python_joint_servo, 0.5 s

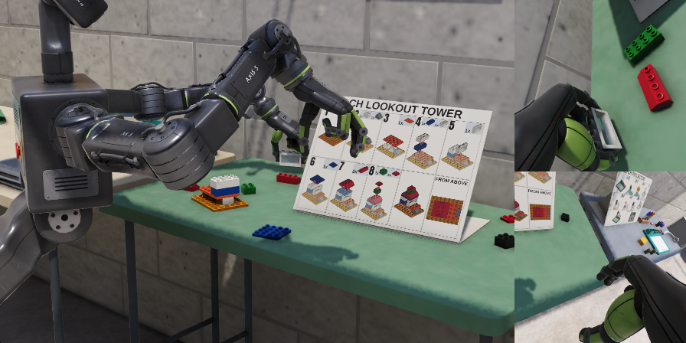R joints 103 76 -69 109 73 -98 51, 449 -407 249, 1 0 -100, 92 -39 1, 73, tips 15 3 125, 23 91 125, 6 91 125, -10 41 66, -22 39 59. L joints 78 37 -66 48 84 -58 -39, 689 328 44, 13 15 -98, -77 64 0, 38, tips 15 -12 124, 15 -85 125, 6 -44 64, -10 -41 57, -22 -41 52. Torso joints 289. Base. Camera -160 -1637 564, 34 90 -25, 93 -36 -1
right.servo_j([1.790, 1.319, -1.208, 1.909, 1.272, -1.704, 0.883])
right.gripper.move(0.073)
right.move_thumb(0.015, 0.003, 0.125)
right.move_index(0.023, 0.091, 0.125)
right.move_middle(0.006, 0.091, 0.125)
right.move_ring(-0.010, 0.041, 0.066)
right.move_little(-0.022, 0.039, 0.059)
left.servo_j([1.357, 0.654, -1.156, 0.842, 1.469, -1.017, -0.675])
left.gripper.move(0.038)
left.move_thumb(0.015, -0.012, 0.124)
left.move_index(0.015, -0.085, 0.125)
left.move_middle(0.006, -0.044, 0.064)
left.move_ring(-0.010, -0.041, 0.057)
left.move_little(-0.022, -0.041, 0.052)
torso.move(0.289)
base.move(0.000, 0.000, 0.000)

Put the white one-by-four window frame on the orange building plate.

right.servo_j([1.792, 1.317, -1.207, 1.907, 1.272, -1.706, 0.882])
right.gripper.move(0.074)
right.move_ring(-0.010, 0.041, 0.065)
right.move_little(-0.022, 0.040, 0.059)
left.servo_j([1.480, 0.829, -1.235, 1.385, 1.243, -1.180, 0.029])
left.gripper.move(0.023)
left.move_thumb(0.016, -0.025, 0.123)
left.move_index(0.016, -0.070, 0.125)
left.move_middle(0.006, -0.045, 0.063)
left.move_ring(-0.010, -0.044, 0.055)
left.move_little(-0.021, -0.041, 0.052)
torso.move(0.288)
